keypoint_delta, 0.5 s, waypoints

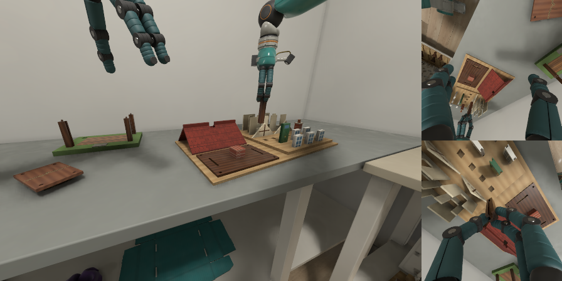R 181 9 520, 0 100 0, -19 0 -98, 5, tips 0 -13 145, 12 14 146, -12 5 145. L -137 -56 263, 14 97 21, -82 0 57, 126, tips 0 75 145, 12 -74 147, -12 -74 147. Base. Head -46 18. Camera 183, 0 31 95, 100 0 0

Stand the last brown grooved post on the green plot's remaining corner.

R447472514509500489490500511t500503499i500495499m500500500 L500500500 B500500500
